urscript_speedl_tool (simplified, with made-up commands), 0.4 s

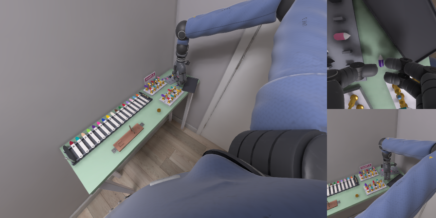R 116 540 730, 0 100 0, 47 0 -88, 11, tips 0 -18 158, 15 15 160, -15 16 159. Base. Camera 571, 0 77 64, 100 0 0

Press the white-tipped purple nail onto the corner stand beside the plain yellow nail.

speedl(in_tool([0.000, -0.001, 0.054, 0.00, 0.00, 0.01]), a=5)
rq_move(234)
set_thumb([0.000, 0.000, 0.000])
set_index([0.000, 0.000, 0.000])
set_middle([0.000, 0.000, 0.000])
set_base([0.000, 0.000, 0.000])
